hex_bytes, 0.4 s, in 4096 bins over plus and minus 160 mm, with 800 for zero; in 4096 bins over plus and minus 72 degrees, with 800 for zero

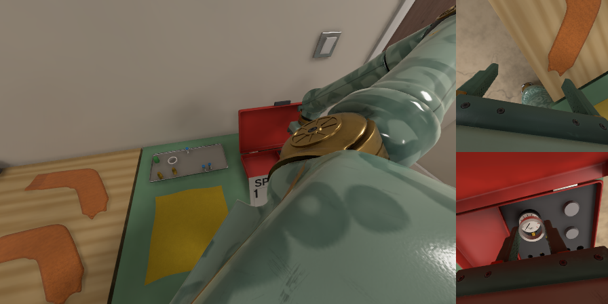R 298 476 468, -1 100 -1, 98 1 22, 41. L -464 410 -88, -22 97 14, 54 0 84, 110. Base. Head -57 48. Camera 1359, 0 74 67, 100 0 0

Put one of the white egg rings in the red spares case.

804B62904800800800B78800800800800800800000800800800800800
